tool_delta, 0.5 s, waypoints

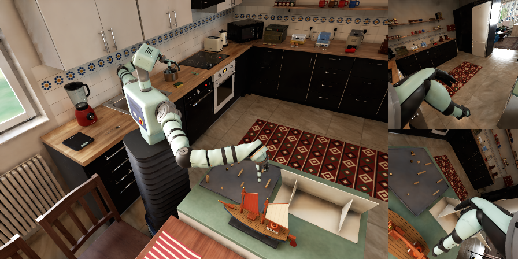R 261 814 742, 8 96 -26, 57 17 81, 60, tips 13 -11 103, 13 89 104, 5 36 63. L -204 684 1768, 32 82 -47, -83 0 -56, 62, tips 13 -2 105, 20 -77 106, 5 -77 106. Base. Camera 1164, -4 58 81, 100 7 0

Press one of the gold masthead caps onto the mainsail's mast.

R535527515498506509467t500522501i499474502m500500500 L500500500500500498501t500500500i500500500m500500500 B500500500
